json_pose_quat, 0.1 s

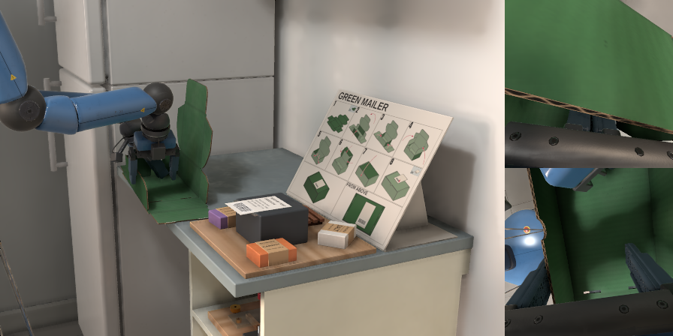R 504 -42 894, 2 34 -94, 100 -6 0, 93. L 568 93 861, 51 12 -85, -22 98 1, 6. Base. Camera 58 -1571 1350, 41 87 -27, 90 -43 0
{"right": {"position": [0.504, -0.042, 0.894], "rotation": [0.119, -0.719, -0.673, -0.124], "gripper": 0.093}, "left": {"position": [0.568, 0.093, 0.861], "rotation": [0.268, -0.103, 0.957, 0.035], "gripper": 0.006}, "base": [0.000, 0.000, 0.000]}

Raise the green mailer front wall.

{"right": {"position": [0.508, -0.061, 0.936], "rotation": [0.118, -0.728, -0.664, -0.126], "gripper": 0.050}, "left": {"position": [0.571, 0.095, 0.849], "rotation": [0.278, -0.107, 0.954, 0.029], "gripper": 0.000}}
